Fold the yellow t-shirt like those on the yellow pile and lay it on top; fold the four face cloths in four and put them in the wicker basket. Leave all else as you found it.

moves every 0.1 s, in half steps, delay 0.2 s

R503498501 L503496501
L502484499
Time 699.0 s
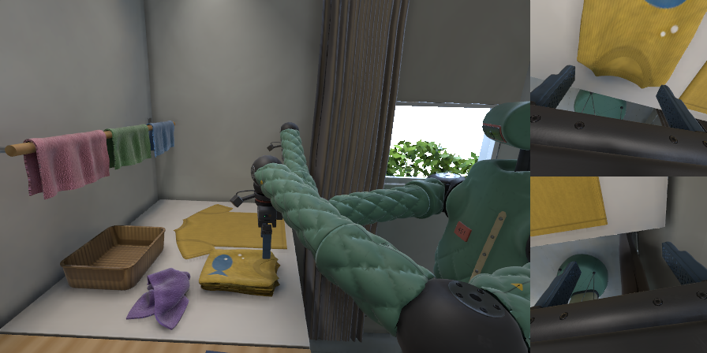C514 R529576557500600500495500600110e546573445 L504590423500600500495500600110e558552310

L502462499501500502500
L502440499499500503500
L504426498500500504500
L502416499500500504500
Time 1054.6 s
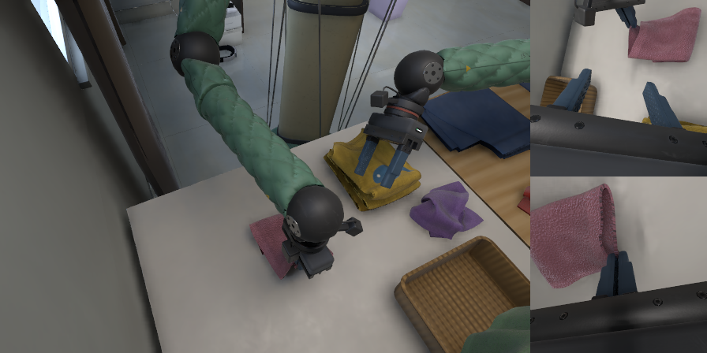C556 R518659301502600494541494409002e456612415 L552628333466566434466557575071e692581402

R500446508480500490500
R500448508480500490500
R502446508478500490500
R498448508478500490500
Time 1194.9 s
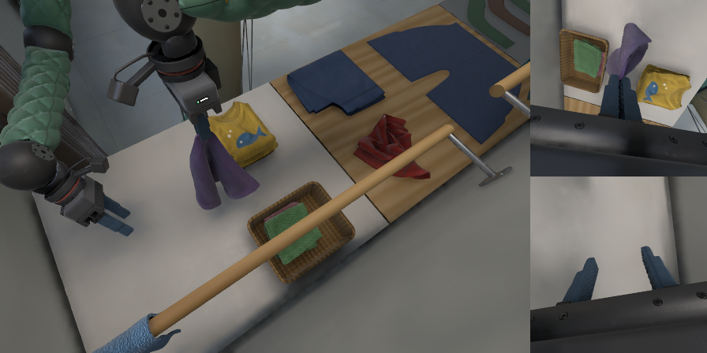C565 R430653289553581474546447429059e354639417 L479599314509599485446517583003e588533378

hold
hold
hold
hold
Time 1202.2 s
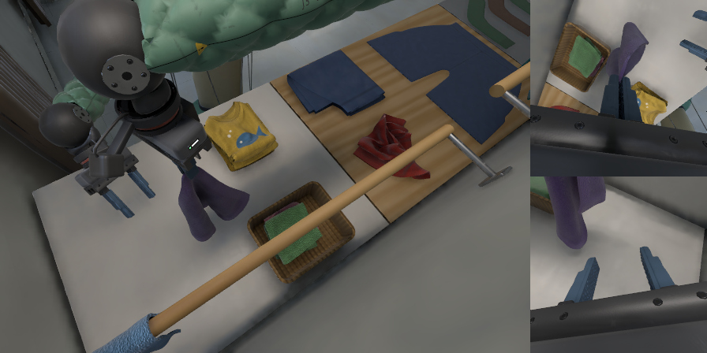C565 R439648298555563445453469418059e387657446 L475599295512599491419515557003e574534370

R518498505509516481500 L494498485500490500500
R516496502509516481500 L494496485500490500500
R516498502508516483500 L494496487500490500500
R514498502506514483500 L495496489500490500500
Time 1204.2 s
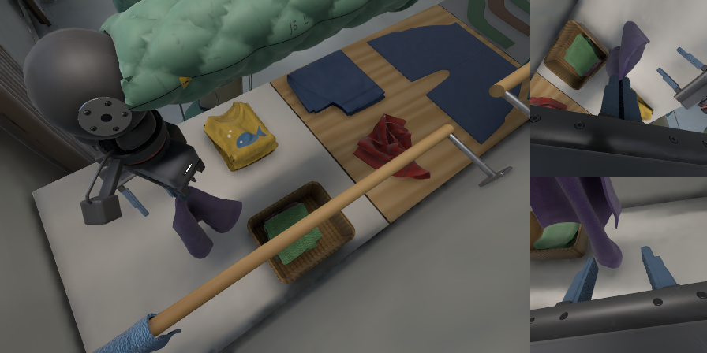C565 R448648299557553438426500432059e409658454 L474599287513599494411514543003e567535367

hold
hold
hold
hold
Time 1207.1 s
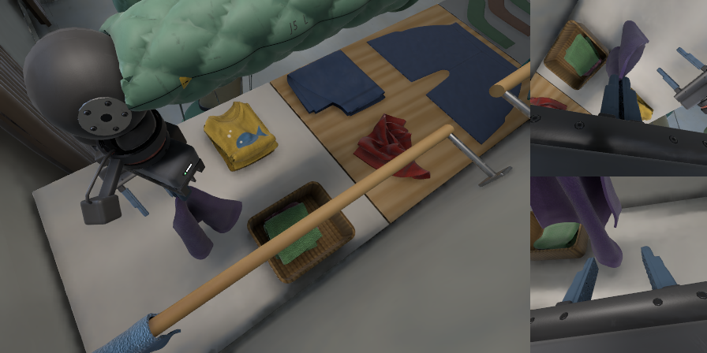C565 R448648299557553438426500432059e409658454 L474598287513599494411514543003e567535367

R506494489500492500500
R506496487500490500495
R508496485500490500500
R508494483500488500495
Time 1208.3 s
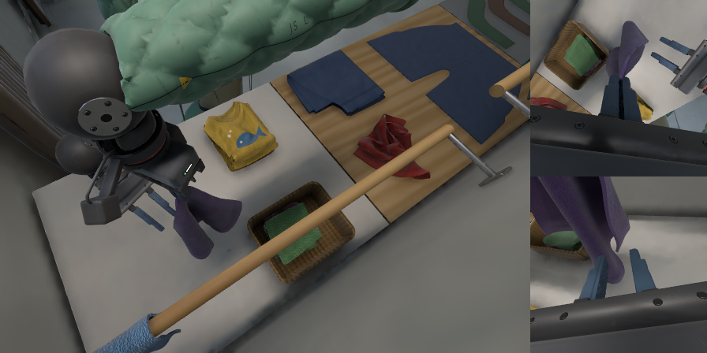C565 R456648287570553453444500417030e403653435 L474599287513599494411514543003e568535367

R520510487500500500500
R520514487e522488475
R520516489
R521516491500500500497
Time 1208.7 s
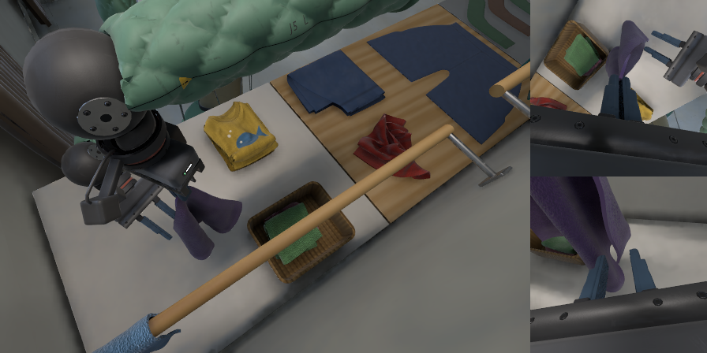C565 R460650284571553454445500416030e404651432 L474598287513599494411514543003e568535367

R517514492
R515512494
R507506497
R502500500
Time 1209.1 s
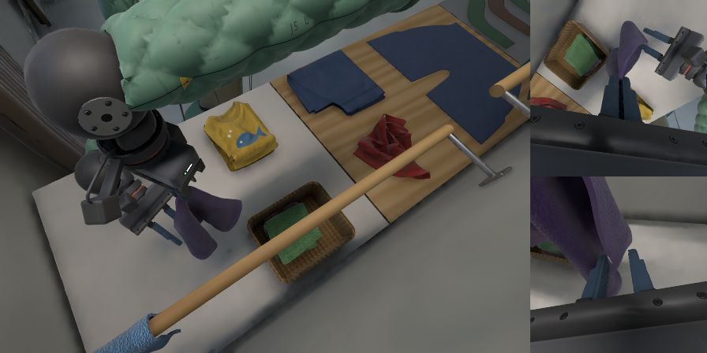C565 R464653281571553454445500416027e407650431 L474598287513599494411514543003e568535367

hold
hold
hold
hold
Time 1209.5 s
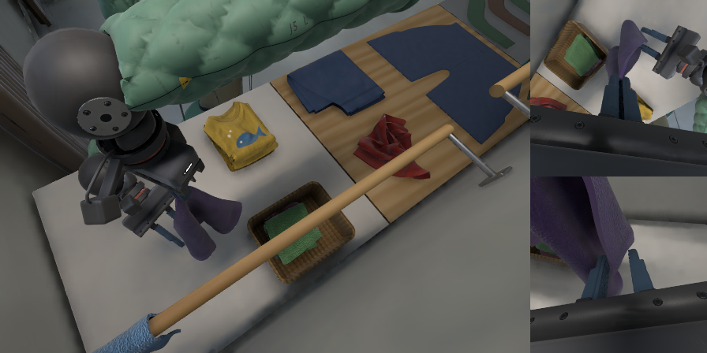C565 R465654281571553454445500416027e408650430 L474598287513599494411514543003e568535367

hold
hold
hold
hold
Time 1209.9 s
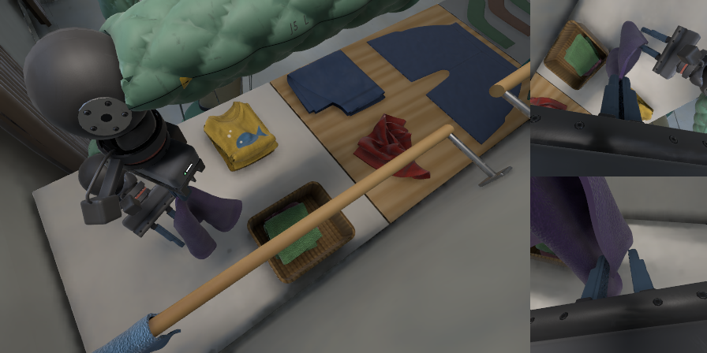C565 R465654281571553454445500416027e408650430 L474598287513599494411514543003e568535367

hold
hold
hold
hold
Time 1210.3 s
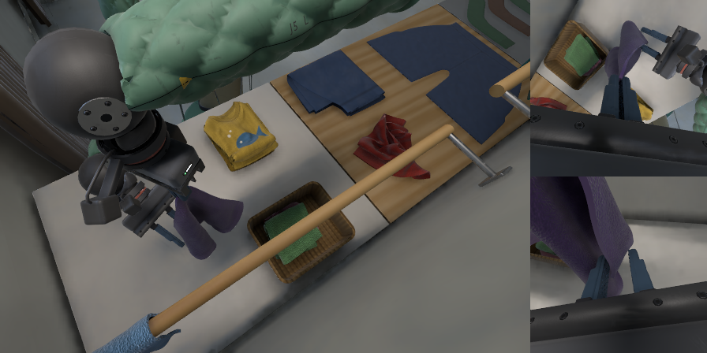C565 R465654281571553454445500416027e408650430 L474598287513599494411514543003e568535367

R498496502500500500490
R498496502500500500490
R497496504500500500490
hold
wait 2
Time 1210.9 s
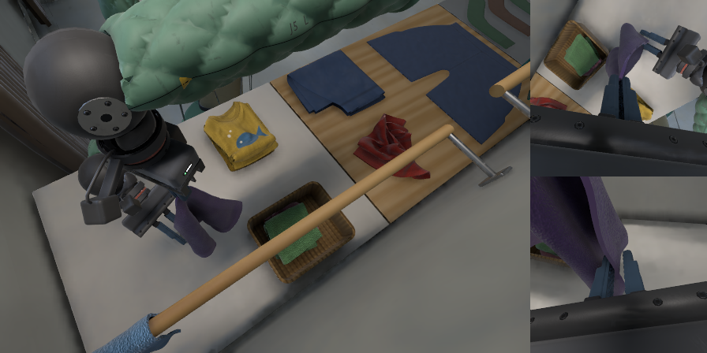C565 R465654281571553454445500416014e408650430 L474598287513599494411514543003e568535367

R498498502500500500493
R498498502500500500493
R498496502500500500495
hold
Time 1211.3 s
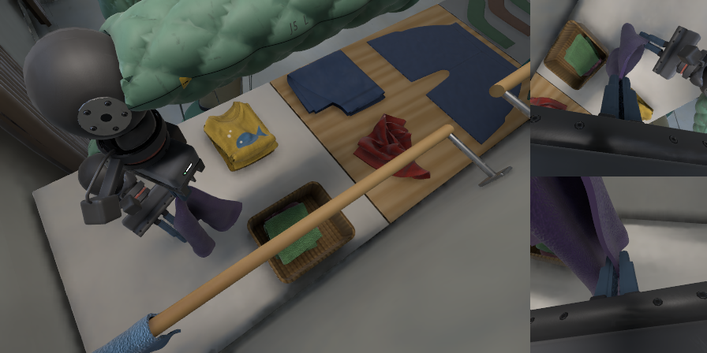C565 R465654281571553454445500416004e408650430 L474598287513599494411514543003e568535367

hold
hold
hold
hold
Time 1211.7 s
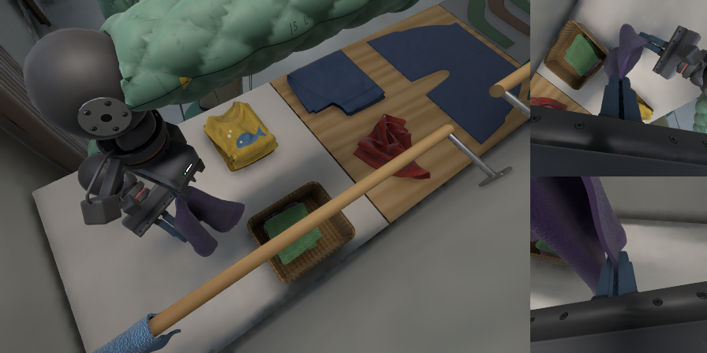C565 R465654281571554454445500416003e408650430 L474598287513599494411514543003e568535367

hold
hold
hold
hold
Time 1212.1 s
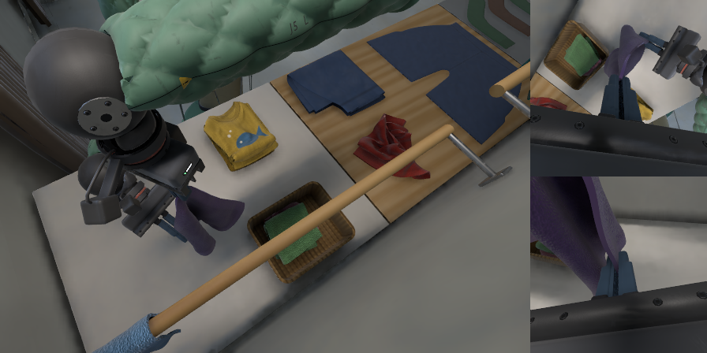C565 R465654281571554454445500416003e408650430 L474598287513599494411514543003e568535367

hold
hold
hold
hold
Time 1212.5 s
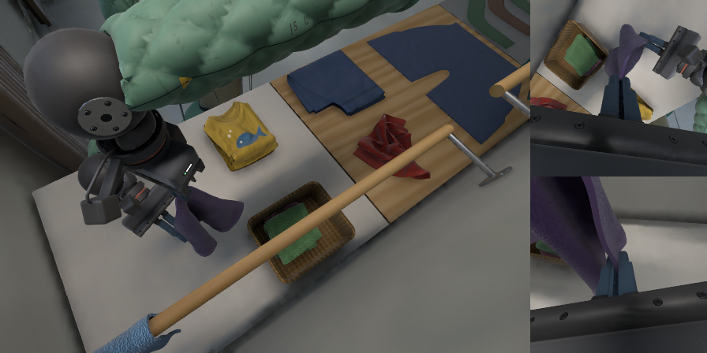C565 R465654281571554454445500416003e408650430 L474598287513599494411514543003e568535367

hold
hold
hold
hold
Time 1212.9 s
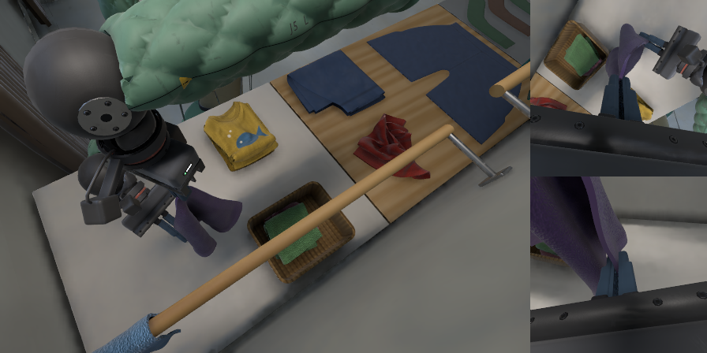C565 R465654281571554454445500416003e408650430 L474598287513599494411514543003e568535367

hold
hold
hold
hold
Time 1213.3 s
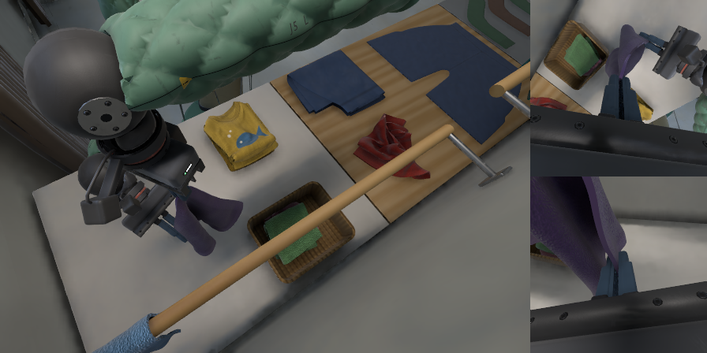C565 R465654281571554454445500416003e408650430 L474598287513599494411514543003e568535367

hold
hold
hold
hold
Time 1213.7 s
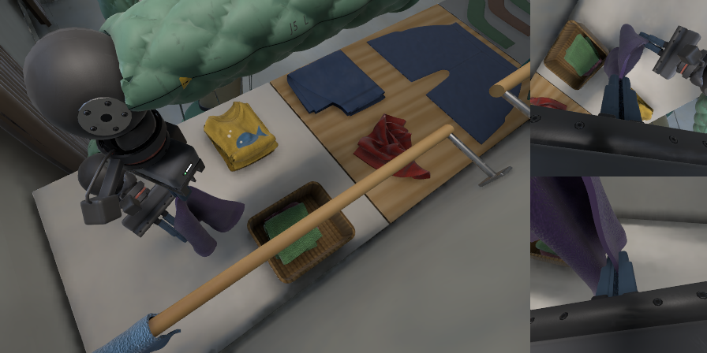C565 R465654281571554454445500416003e408650430 L474598287513599494411514543003e568535367

R491492505497498504500 L499496510498502500500
R483484506495494507500 L499494518496504497500
R475478507494492511500 L499492524497506495500
R473476508492490511500 L498492526497506495500
R471476508492488513500 L498494528497506495500
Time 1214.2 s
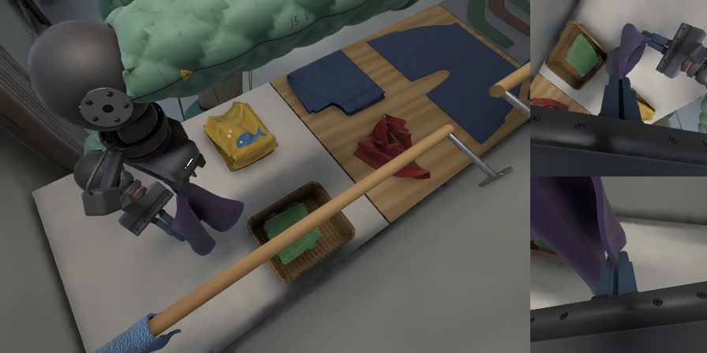C565 R463653281570555454447496415003e406650430 L474598289514599492412515544003e569535367

R470474510492488515500 L498494528497508495500e500496500
R468470510492488517500 L498496530497508495500e500496500
R466470511492486517500 L499496532495508493500e500498500
R466470511491486519500 L499498532495510493500
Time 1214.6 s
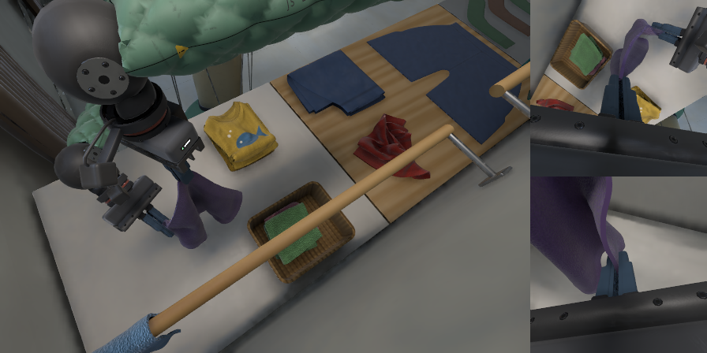C565 R457648283567560456455486412003e399650428 L474597294516598489415519549003e571534368

R464468513489484519500 L497498534495512493500
R466470515489484519500e463490475 L495502536495512493500
R464468515489484521500 L495504536495510493500
R464470515489484521500 L495506536495510493500
